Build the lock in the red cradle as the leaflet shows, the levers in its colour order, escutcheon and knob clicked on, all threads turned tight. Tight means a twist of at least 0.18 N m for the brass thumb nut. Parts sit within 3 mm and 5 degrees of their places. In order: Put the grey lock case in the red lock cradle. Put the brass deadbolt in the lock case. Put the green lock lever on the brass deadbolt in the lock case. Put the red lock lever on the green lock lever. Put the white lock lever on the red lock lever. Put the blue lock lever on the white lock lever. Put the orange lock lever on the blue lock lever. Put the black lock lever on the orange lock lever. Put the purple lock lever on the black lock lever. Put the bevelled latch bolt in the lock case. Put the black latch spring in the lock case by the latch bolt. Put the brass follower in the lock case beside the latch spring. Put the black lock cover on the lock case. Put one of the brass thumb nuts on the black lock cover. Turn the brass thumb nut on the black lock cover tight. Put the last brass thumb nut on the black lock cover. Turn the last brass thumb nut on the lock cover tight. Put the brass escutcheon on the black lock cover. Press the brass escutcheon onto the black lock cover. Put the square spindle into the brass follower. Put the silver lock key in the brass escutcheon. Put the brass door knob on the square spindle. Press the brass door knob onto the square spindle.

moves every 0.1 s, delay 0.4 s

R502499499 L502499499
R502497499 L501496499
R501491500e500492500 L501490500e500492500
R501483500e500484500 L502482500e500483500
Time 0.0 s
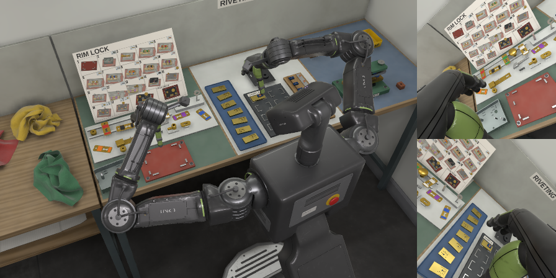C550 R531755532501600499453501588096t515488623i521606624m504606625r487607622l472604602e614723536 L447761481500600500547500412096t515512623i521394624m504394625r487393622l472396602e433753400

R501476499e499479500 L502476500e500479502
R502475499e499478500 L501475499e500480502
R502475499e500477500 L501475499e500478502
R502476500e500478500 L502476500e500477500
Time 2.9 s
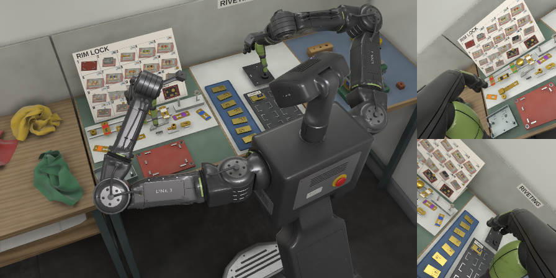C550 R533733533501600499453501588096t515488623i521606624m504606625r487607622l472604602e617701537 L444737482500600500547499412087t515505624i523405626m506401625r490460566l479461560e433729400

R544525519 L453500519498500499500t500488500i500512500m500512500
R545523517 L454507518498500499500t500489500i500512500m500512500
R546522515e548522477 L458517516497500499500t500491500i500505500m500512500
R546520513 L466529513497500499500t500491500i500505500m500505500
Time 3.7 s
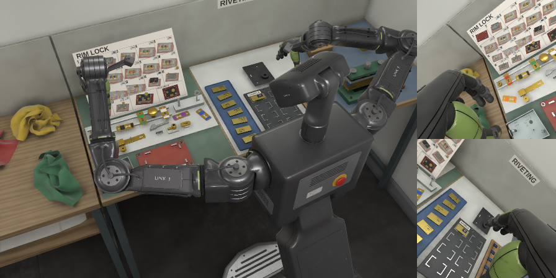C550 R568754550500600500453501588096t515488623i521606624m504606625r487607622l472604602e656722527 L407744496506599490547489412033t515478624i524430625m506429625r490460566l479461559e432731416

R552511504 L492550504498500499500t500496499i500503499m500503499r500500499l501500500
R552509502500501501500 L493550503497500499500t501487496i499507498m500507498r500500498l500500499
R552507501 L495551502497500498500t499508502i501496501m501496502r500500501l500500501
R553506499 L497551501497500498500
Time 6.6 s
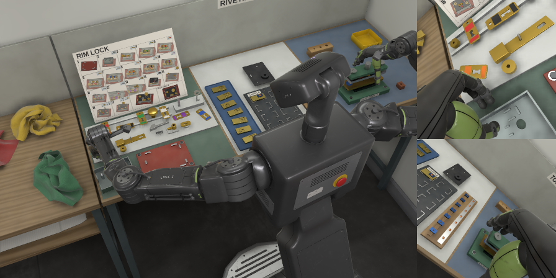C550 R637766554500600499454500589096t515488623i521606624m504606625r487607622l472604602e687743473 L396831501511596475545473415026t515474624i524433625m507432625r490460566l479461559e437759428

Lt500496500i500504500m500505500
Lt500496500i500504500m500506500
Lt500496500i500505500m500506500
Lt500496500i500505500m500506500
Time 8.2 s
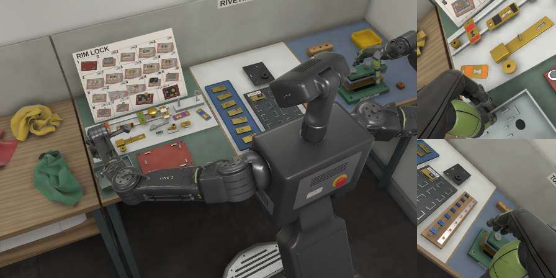C550 R637766554500600499454500589096t515488623i521606624m504606625r487607622l472604602e687743473 L396827500511596476545474415000t515460624i523448624m507447625r490460562l479461556e437758426

Lt507454468r500499497l500499498
L501497500
R501499499
hold
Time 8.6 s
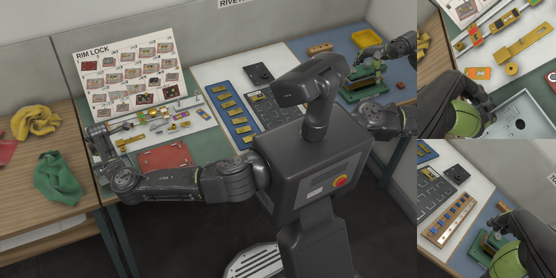C550 R637766554500600499454500589096t515488623i521606624m504606625r487607622l472604602e687743473 L396825501511596476545474415000t515460624i523448625m506448625r490460559l479461554e436757426

L501496499r499499499l500499499
L502495499
Le499495501
Lm497525484r500498499l500499499
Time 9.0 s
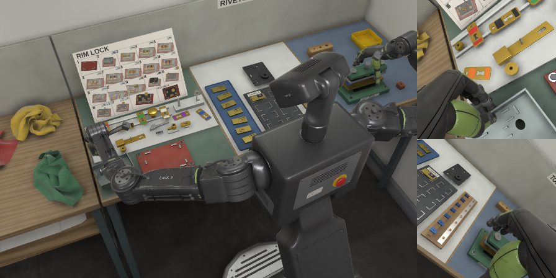C550 R637766554500600499454500589096t515488623i521606624m504606625r487607622l472604602e687743473 L396825501511596476545473415000t515460624i523448624m506448625r490459557l479460552e436757426

hold
hold
L510495502
L521493507499501499500
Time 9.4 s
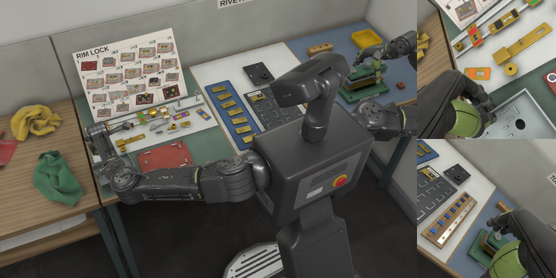C550 R637766554500600500454500589096t515488623i521606624m504606625r487607622l472604602e687743473 L396825501511596476545473415000t515460624i523448624m506448625r490458556l478459551e436756426

L534494512499503499500
L544495517500503498500
L549496518500504498500
L550497519500504498500
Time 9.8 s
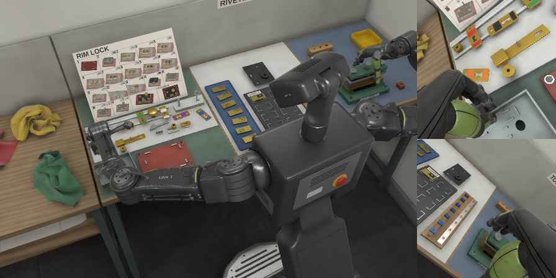C550 R637766554500600499454500589096t515488623i521606624m504606625r487607622l472604602e687743473 L399824502511596476545473415000t515460624i523448624m507448626r490457556l478458550e436756425

L549497518501504498500e503503509
L548497518501504498500e504504512
L543498517500504498500e505504514
L537499514500503498500e505504514
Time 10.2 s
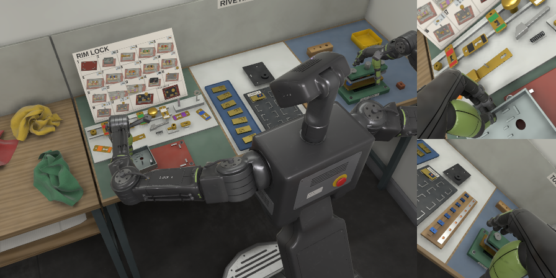C550 R637766554500600499454500589096t515488623i521606624m504606625r487607622l472604602e687743473 L420823511511596476539473412000t515460624i523448624m507448626r490457556l478458550e437758427

L524500509t506454467i495521488m497525483e504503510
L511503503e503504506
L503502499e501501502
hold
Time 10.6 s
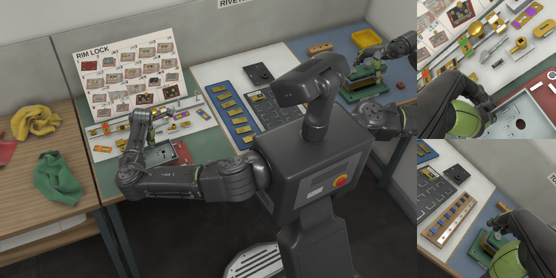C550 R638766555500600499454500589096t515488623i521606624m504606625r487607622l472604602e687743473 L439824519512597477533475409000t515460624i523448624m507448626r490457556l478458550e438760432

Li495520489
hold
hold
hold
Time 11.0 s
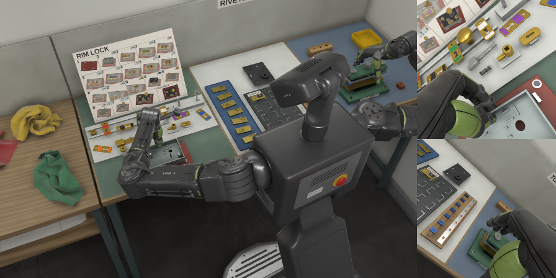C550 R637766554500600499454500589096t515488623i521606624m504606625r487607622l472604602e687743473 L442825520512597478533475409000t515460624i524448624m506448626r490457556l478458550e439760433

L499498499
hold
L499498499
hold
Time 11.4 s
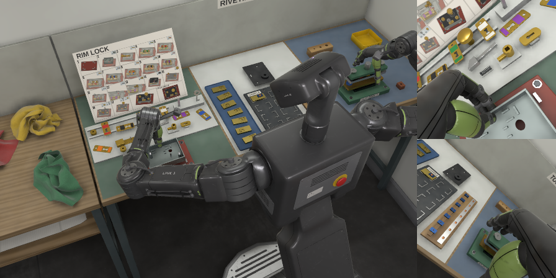C550 R638766555500600499454500589096t515488623i521606624m504606625r487607622l472604602e687743473 L442825520512597478533475409000t515460624i522448624m506448626r490457556l478458550e439760433

hold
hold
L501499498499500500500
L502501498499500501500t505454468
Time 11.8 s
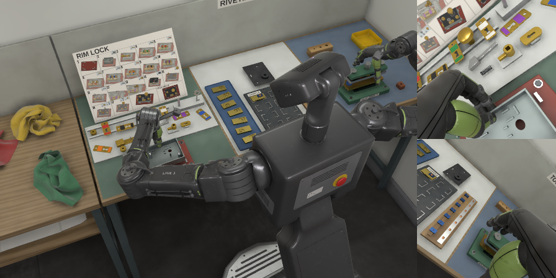C550 R637766555500600499454500589096t515488623i521606624m504606625r487607622l472604602e687743473 L442825520512597478533475409000t515460624i522448624m506448626r490457556l478458550e439760433

L503502498500500501500
L503501498500500501500
hold
hold
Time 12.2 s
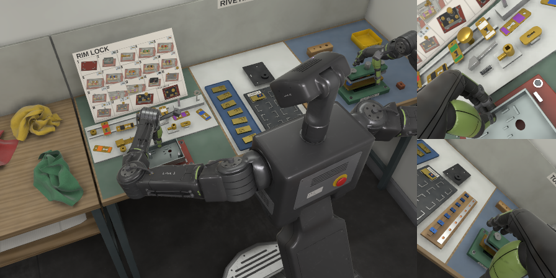C550 R637766555500600499454500589096t515488623i521606624m504606625r487607622l472604602e687743473 L442826520512597477533475409000t515460624i522448624m506448626r490457556l478458550e439761433

hold
L500499499
L500500500499499500500
L501501500
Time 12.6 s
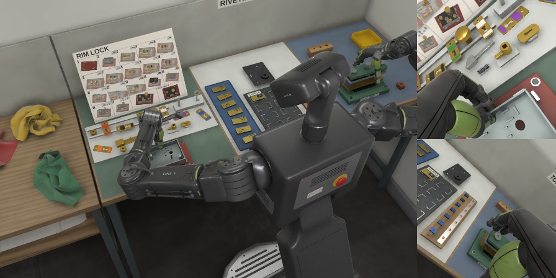C550 R638766554500600499454500589096t515488623i521606624m504606625r487607622l472604602e687743473 L443827520510597478534476409000t514460624i522448624m506448626r490457556l478458550e439761432

L501501499
L500500499500500500500
L499499499
L499499499
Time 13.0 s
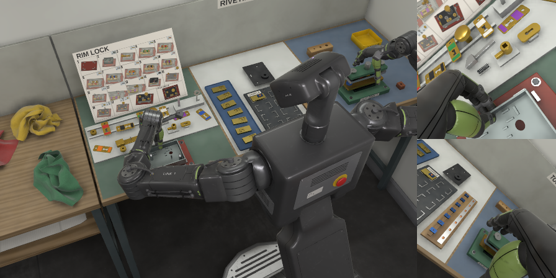C550 R637766554500600499454500589096t515488623i521606624m504606625r487607622l472604602e687743473 L443828520510597478534476409000t515460624i522448624m506448626r490457556l478458550e439761433

L500499500
L500499500
L500499500
L500499500
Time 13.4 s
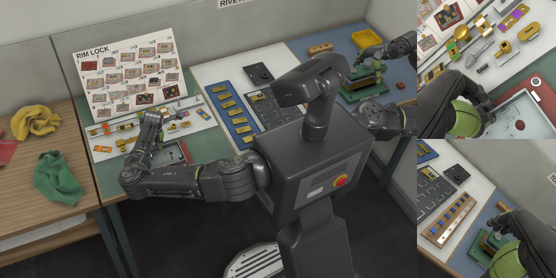C550 R638766554500600499454500589096t515488623i521606624m504606625r487607622l472604602e687743473 L443829520510597478535476409000t515460624i522448624m506448625r490457556l478458550e439762433

L499499499
hold
L500499498
hold
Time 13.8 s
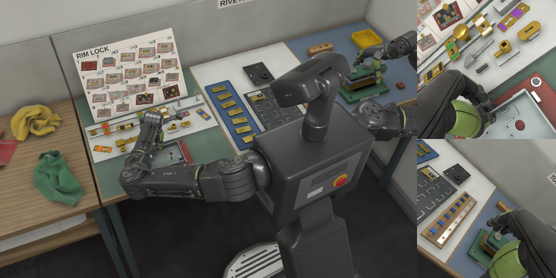C550 R637766555500600499454500589096t515488623i521606624m504606625r487607622l472604602e687743473 L443829520510597478535476409000t514460624i522448624m506448625r490457556l478458550e440762433

hold
L500500498500501500500t501474487i498511495m499513492
Lt500499500i500501500m500501500
Lt500502500i500498500m500498500
L500499499t500504500i500496500m500495500
Lt500509500i500489500m500488500r500501502l500501501
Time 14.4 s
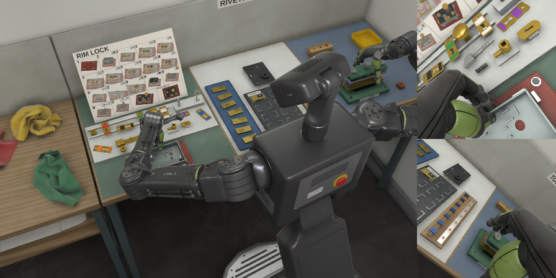C550 R638766555500600499454500589096t515488623i521606624m504606625r487607622l472604602e687743473 L443830520510597478534476409000t514460624i522448624m506448625r490457556l478458550e440763433

Lt500510500i501487500m500487500r500503503l501502505
L500496499500499500500t500506500i501492501m501492500r500502506l500501504
L500492499m500498500r500501504l501502506
L500486498m500501500r500500503
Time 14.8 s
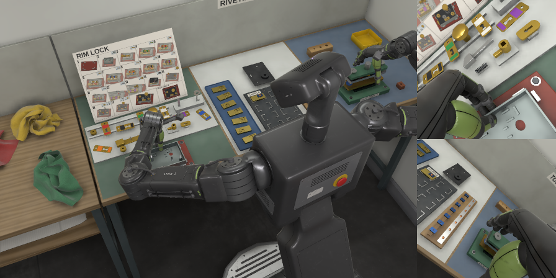C550 R638766555500600499454500589096t515488623i521606624m504606625r487607622l472604602e687743473 L443830520509597478534476409003t515463624i522446625m506446625r490457556l478458550e440763433

L500482498i500501500m500501500r500500502l501501504
L500481499r500500502
L500484499r500500502
L499490499r500500502l500500501
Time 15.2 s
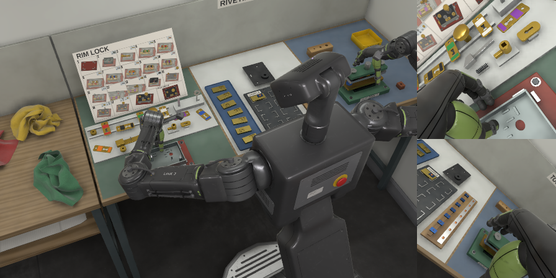C550 R638766555500600499454500589096t515488623i521606624m504606625r487607622l472604602e687743473 L443828520510597478535476409021t515471624i523435626m506435625r490459561l478460556e439761433

Lr500500502
Lr500500502
hold
hold
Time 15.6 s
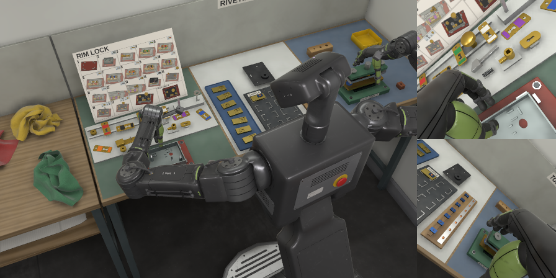C550 R638766555500600499454500589096t515488623i521606624m504606625r487607622l472604602e687743473 L443821520510597478535476409021t515471624i523435626m506435625r490460564l479461559e438759432

B507503503
B518508509
B530514515
B540519520
B548524524
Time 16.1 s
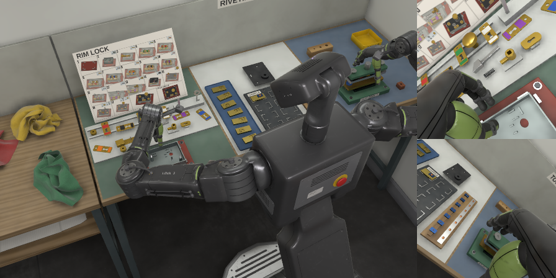C550 R637766555500600499454500589096t515488623i521606624m504606625r487607622l472604602e686743474 L443820520510597478535476409021t515471624i523435626m506435625r490460566l478461560e438759433

B551525525
B551525525
R503498497501500500500 B549524524
B543521522
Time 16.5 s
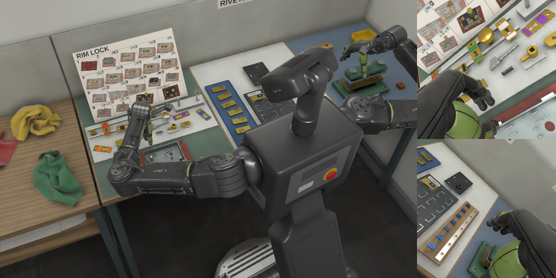C550 R619766567499600500449500586096t515488623i521606624m504606625r487607622l472604602e668742492 L426820523511597479539476411021t515471624i523436626m506435625r490460566l478461560e423759436

B534516517
B523511512
B511505506
hold
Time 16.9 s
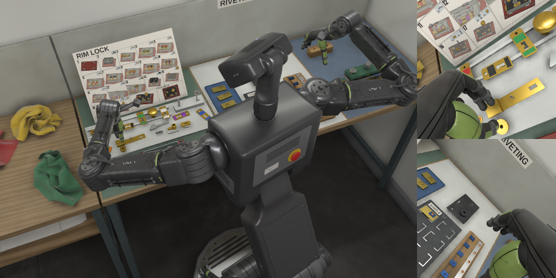C550 R587766586500600500443500582096t515488623i521606624m504606625r487607622l472604602e644743512 L398821527513597479546476414021t514471624i523436626m506435625r490460566l478461560e403759439

hold
R502500500
hold
hold
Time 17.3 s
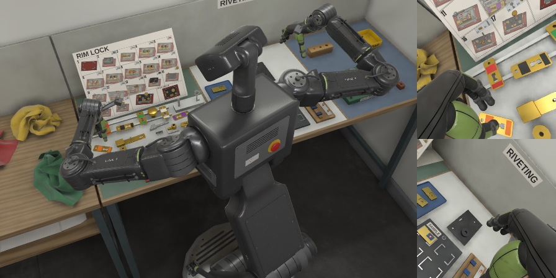C550 R574765592500600500440500580096t515488623i521606624m504606625r487607622l472604602e637743518 L387821527514597480548476416021t514471624i523436626m506435625r490460566l478461560e397759439

hold
hold
hold
hold
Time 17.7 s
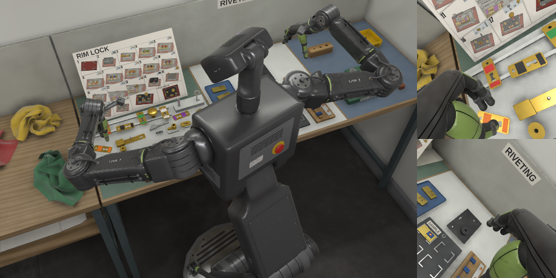C550 R576766591500600500440500580096t515488623i521606624m504606625r487607622l472604602e637743518 L389820527513597480548476416021t514471624i523436626m506435625r490460566l478461560e398759440

L502497499501507501500t501502500i500497500m500497500
L504496499502515501500t501511500i500489500m500489500
L507496499503522501500
L510497498504528501500t500508500
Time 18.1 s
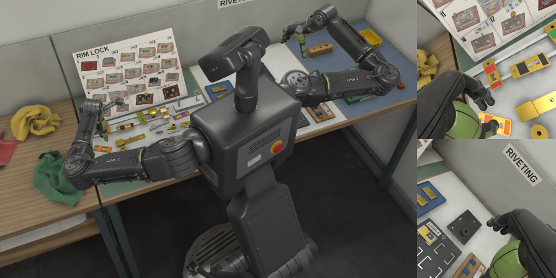C550 R575766592500600500440500580096t515488623i521606624m504606625r487607622l472604602e637743518 L388820527513597480548476416021t514471624i523436626m506435625r490460566l478461560e398759440

L511497498505531501500
L510498498506531501500
L509499498506531500500
L509499498505531500500
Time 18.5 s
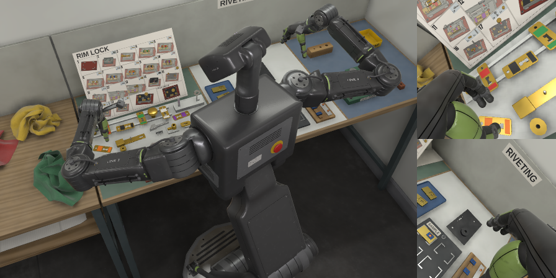C550 R575766592500600500440500580096t515488623i521606624m504606625r487607622l472604602e637743519 L390819527508598480531479407037t515479624i523427626m506427625r490460566l478461560e397759438

L509499498505532499500
L509500498505532498500
L508500498505531498500
L508501498505531498500e502502516
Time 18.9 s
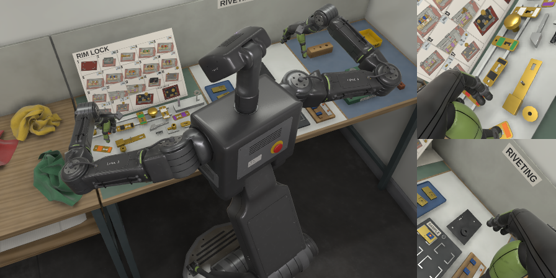C550 R575766592500600500440500580096t515488623i521606624m504606625r487607622l472604602e637743519 L395819527498599487479487403042t515482624i523425626m506424625r490460566l478461560e398760436

L507502498504532497500
L506504499503531497500
L505507499503524497500
L502508499502516498500
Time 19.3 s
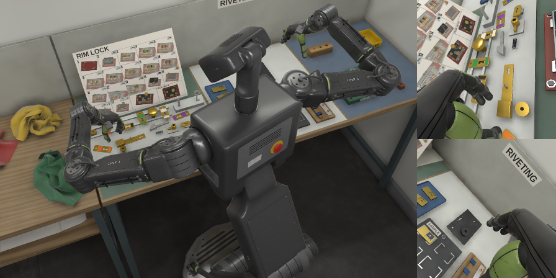C550 R575766592500600500440500580096t515488623i521606624m504606625r487607622l472604602e637743519 L398819527496600495441494419042t515482624i523425626m506424625r490460566l478461560e399762439

hold
L500501498500502500500
hold
hold
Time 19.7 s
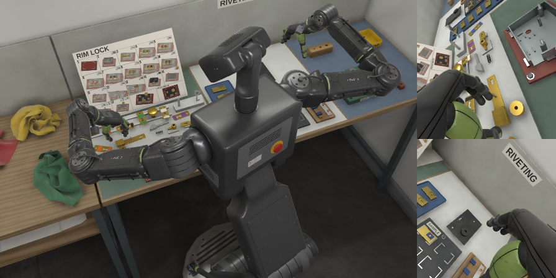C550 R575766592500600500440500580096t515488623i521606624m504606625r487607622l472604602e637743519 L401822527501600501411502454042t515482624i523425626m506424625r490460566l478461560e401764450

hold
hold
hold
L499499499
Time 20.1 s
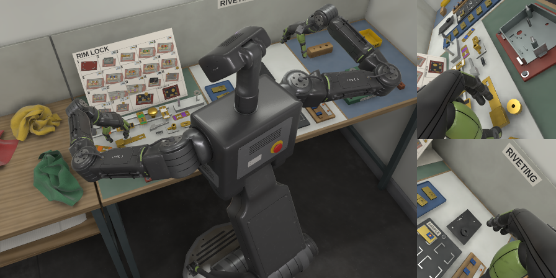C550 R575766592500600500440500580096t515488623i521606624m504606625r487607622l472604602e637743518 L401823527501600501410502457042t515482624i523425626m506424625r490460566l478461560e401764450

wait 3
L500505501
L501510502499500500500
L501512502
L501512501
L500511500
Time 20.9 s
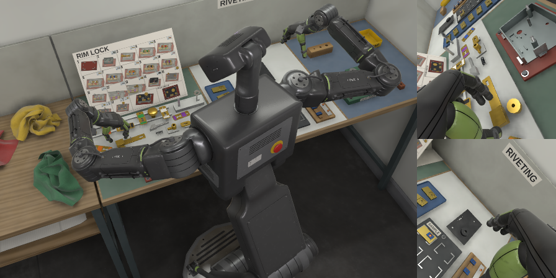C550 R575766592500600500440500580096t515488623i521606624m504606625r487607622l472604602e637743518 L401824528501600501410502457042t515482624i523425626m506424625r490460566l478461560e402764451

L500509499t500495500i500505500m500505500
L500505499
L499501499500501501500t500495500i500506500m500505500
Lt500496500i500506500m500505500
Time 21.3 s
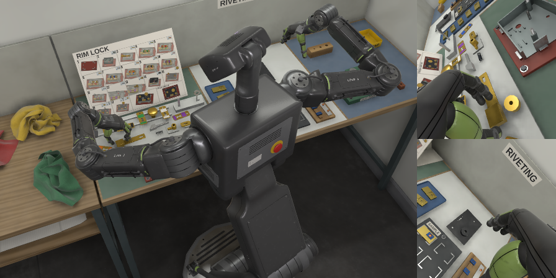C550 R575766592500600500440500580096t515488623i521606624m504606625r487607622l472604602e637743518 L401829528502600500410501457042t515482624i523425626m506424625r490460566l478461560e403766453

L499500499500500500500t500496500i500506500m500505500
Lt500501500i500506500m500505500
Li500507500m500501500
Lt500493499i500505499m500504499
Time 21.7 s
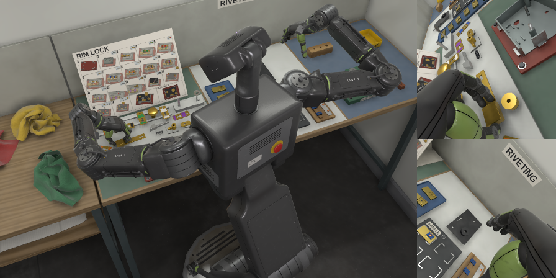C550 R576766592500600500440500580096t515488623i521606624m504606625r487607622l472604602e637743518 L401831529501600500409501458032t515477624i524430626m506430625r490460566l478461560e404767455

Lt501478494i499509497m500509496r500500498l501499498
Lt503466488i498515494m499515493r500500497
L499500498500499500500t503464486i497517494m499516493l501500497
L500497498i497518494m499517493r500500497l500500498
L500493498t504466487r500500497l500500498
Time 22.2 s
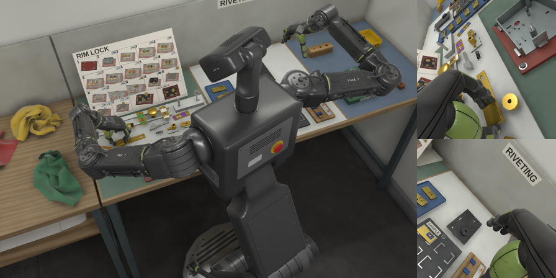C550 R576766592500600500440500580096t515488623i521606624m504606625r487607622l472604602e637743519 L401831529501600500409501458028t515476624i524434626m506433625r490460566l479461559e404767455

L500490499l500500498
L500489499r500500497l501499498
L500489499
L500490499r500499497l500499498
